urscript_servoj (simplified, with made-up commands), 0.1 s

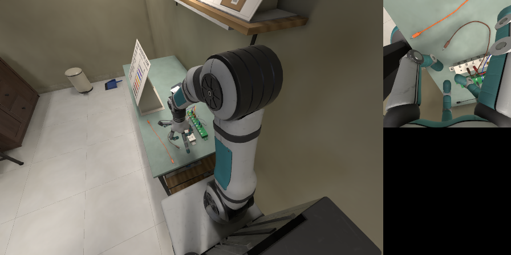R joints -2 9 129 -1 42 78, 456 11 124, 0 -1 -100, 24 -97 1, 33, tips 0 -26 133, 113 -36 129, 14 19 133, -14 19 133, -111 -36 131. Torso joints 640. Base. Head -25 51. Camera 10 155 780, 57 -27 -78, -42 -91 0
servoj([-0.0304, 0.1611, 2.2438, -0.0130, 0.7377, 1.3640])
rq_move(202)
set_thumb([0.000, -0.026, 0.133])
set_index([0.113, -0.036, 0.129])
set_middle([0.014, 0.019, 0.133])
set_ring([-0.014, 0.019, 0.133])
set_little([-0.111, -0.036, 0.131])
set_torso([0.640])
set_base([0.000, 0.000, 0.0000])
set_head([-0.4384, 0.8934])

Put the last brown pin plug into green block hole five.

servoj([-0.0644, 0.1926, 2.2832, -0.0033, 0.6636, 1.3299])
rq_move(210)
set_thumb([0.000, -0.022, 0.132])
set_index([0.112, -0.036, 0.129])
set_middle([0.013, 0.018, 0.132])
set_ring([-0.013, 0.018, 0.132])
set_little([-0.113, -0.037, 0.129])
set_base([0.000, 0.000, -0.0003])
